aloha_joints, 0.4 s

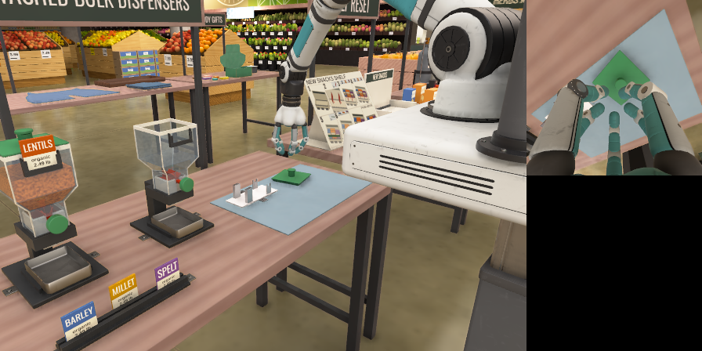R joints 21 55 80 2 42 153, 656 -226 109, 5 1 -100, -100 -6 -5, 34, tips 0 -27 146, 23 -7 146, 14 19 146, -14 20 146, -23 -7 146. Torso joints 748. Base. Camera -146 694 480, 66 -66 -36, -71 -71 -1
[0.373, 0.961, 1.399, 0.039, 0.736, 2.677, 0.22, 0.000, -0.027, 0.146, 0.023, -0.007, 0.146, 0.014, 0.019, 0.146, -0.014, 0.020, 0.146, -0.023, -0.007, 0.146, 0.748, 0.000, 0.000, 0.000]

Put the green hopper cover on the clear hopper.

[0.383, 1.071, 1.311, -0.001, 0.756, 2.694, 0.24, 0.000, -0.027, 0.146, 0.026, -0.008, 0.147, 0.016, 0.022, 0.147, -0.015, 0.022, 0.147, -0.026, -0.008, 0.147, 0.748, 0.000, 0.000, 0.000]
